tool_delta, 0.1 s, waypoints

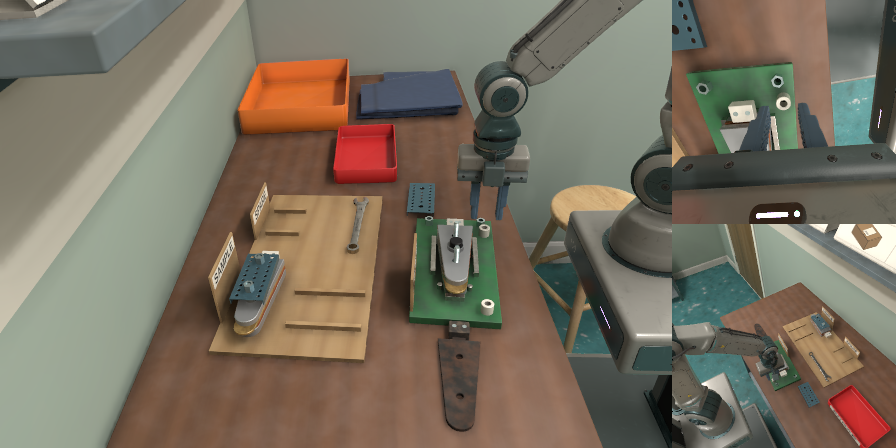R 227 550 794, 0 100 0, 99 0 -17, 31. Base. Camera 617, -4 58 82, 100 7 0

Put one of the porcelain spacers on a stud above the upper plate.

R500500534500500500500 B500500500
